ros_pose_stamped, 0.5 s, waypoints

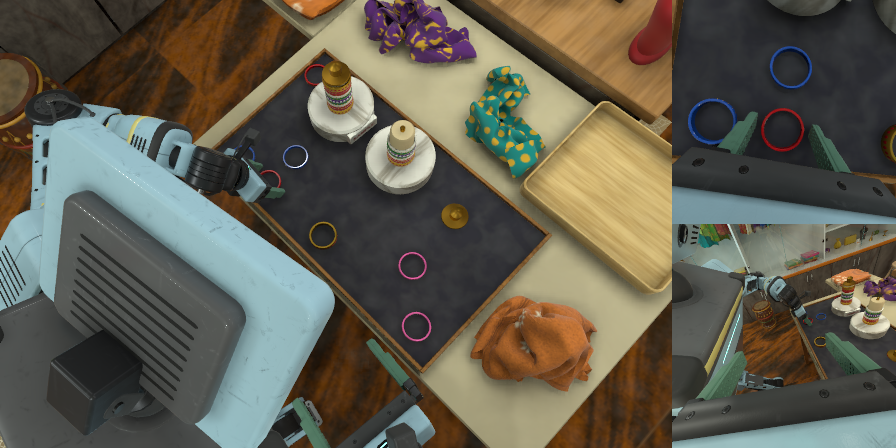R 304 -128 356, -3 92 -40, 100 2 -3, 110. L 402 319 24, 41 3 -91, 6 -100 0, 72. Base. Camera 353 -151 1004, 11 29 -95, 80 -59 -9
right_pose: {position: {x: 0.3042, y: -0.1275, z: 0.3560}, orientation: {x: -0.592, y: -0.590, z: -0.374, w: 0.402}}
right_gripper: {position: 0.1100}
left_pose: {position: {x: 0.4021, y: 0.3188, z: 0.0241}, orientation: {x: -0.978, y: -0.030, z: -0.208, w: 0.007}}
left_gripper: {position: 0.0719}
base: {forward: 0.0000, left: 0.0000, turn_left: 0.000}

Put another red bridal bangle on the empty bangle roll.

right_pose: {position: {x: 0.3042, y: -0.1275, z: 0.3558}, orientation: {x: -0.592, y: -0.590, z: -0.374, w: 0.402}}
left_pose: {position: {x: 0.4021, y: 0.3189, z: 0.0243}, orientation: {x: -0.978, y: -0.030, z: -0.208, w: 0.007}}
left_gripper: {position: 0.0499}
